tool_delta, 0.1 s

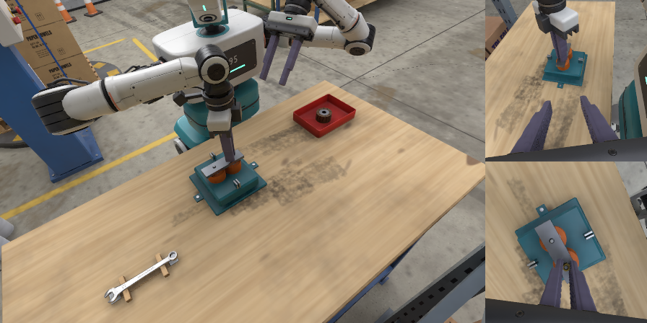R -86 510 494, 0 100 0, 5 0 100, 12. L 46 401 677, -39 75 -53, -81 0 59, 52. Camera 1488, -7 74 67, 99 10 0

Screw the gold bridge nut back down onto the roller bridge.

R499499500500500555488 L500500500
